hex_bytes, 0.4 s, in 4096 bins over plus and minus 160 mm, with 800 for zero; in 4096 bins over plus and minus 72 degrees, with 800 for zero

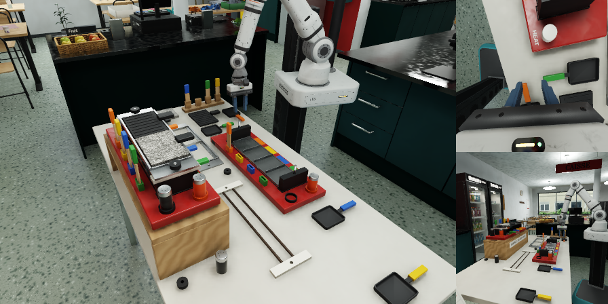R 58 628 1304, 5 99 -12, -92 0 -40, 39. Base. Camera 719, 0 56 83, 100 0 0

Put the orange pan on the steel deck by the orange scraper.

50B6A7843815872780A4F800800800
